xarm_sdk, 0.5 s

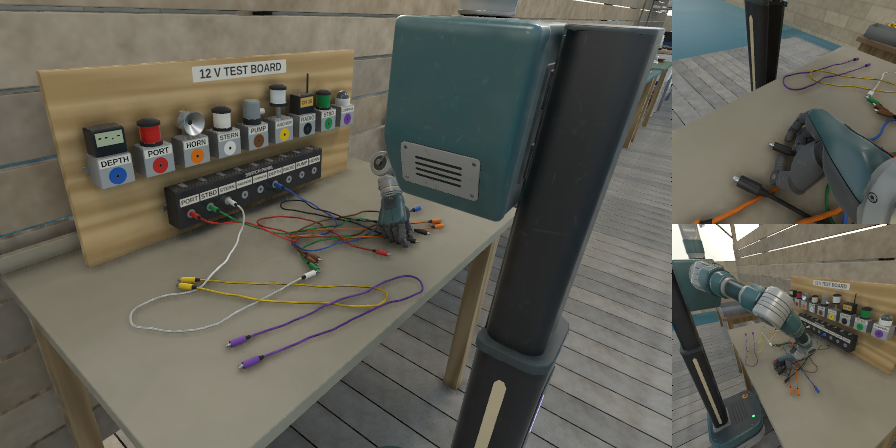R 271 -339 -4, -42 -15 -90, -35 94 0, 14, tips 18 26 106, 17 67 107, 6 43 75, -10 40 66, -21 39 60. Base. Camera -170 574 557, 53 -71 -46, -78 -62 5
arm.set_servo_cartesian([270.9, -338.8, -3.9, 179.7, -26.3, -159.3])
arm.set_gripper_position(126)
arm.move_thumb(18.2, 26.0, 106.1)
arm.move_index(17.4, 67.3, 107.5)
arm.move_middle(6.5, 43.2, 74.5)
arm.move_ring(-9.9, 40.1, 65.9)
arm.move_little(-21.2, 39.0, 59.8)
base.move(0.0, 0.0, 0.0)

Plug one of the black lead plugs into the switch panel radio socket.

arm.set_servo_cartesian([270.9, -339.4, -8.8, 179.8, -26.1, -159.3])
arm.set_gripper_position(65)
arm.move_thumb(17.6, 31.0, 106.9)
arm.move_index(17.6, 63.2, 108.1)
arm.move_middle(6.5, 43.2, 74.6)
arm.move_ring(-10.0, 40.0, 65.9)
arm.move_little(-20.9, 39.0, 59.7)
base.move(0.0, 0.1, 0.0)
